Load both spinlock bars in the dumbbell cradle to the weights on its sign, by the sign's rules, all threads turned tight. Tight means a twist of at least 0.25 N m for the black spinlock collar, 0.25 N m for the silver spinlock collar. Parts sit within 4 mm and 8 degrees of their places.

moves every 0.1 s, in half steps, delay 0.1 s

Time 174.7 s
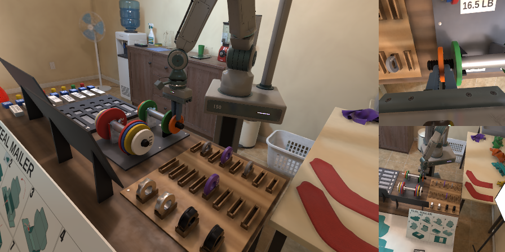C528 R493593444500600500423500563010e534456450

R498498502
hold
hold
R500500500500500500510
R502498500500500500506
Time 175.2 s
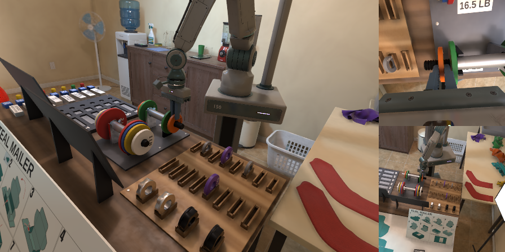C528 R492593444500600500423500563012e533456450

hold
hold
R500490500
R500474500
R509466494
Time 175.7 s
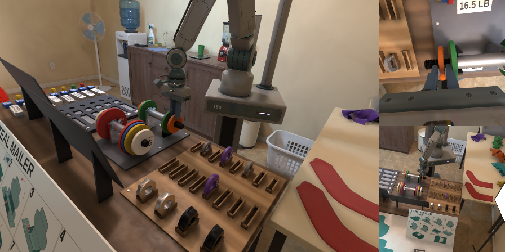C528 R493591444500600500423500563016e534456451

R521472485
R540484468502500500508
R563496451
R576502439e556498483
R580506437
